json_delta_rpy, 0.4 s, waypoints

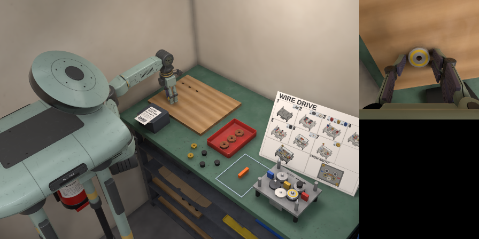R 729 366 38, 0 0 -100, -14 -99 0, 55. Camera -168 -1031 1335, 42 62 -66, 77 -63 -10

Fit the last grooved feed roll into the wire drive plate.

{"arm": {"position": {"x": 0.1, "y": -0.3, "z": 0.4}, "rotation": {"roll": -0.1, "pitch": 0.1, "yaw": 0.2}, "grip": 0.28}}
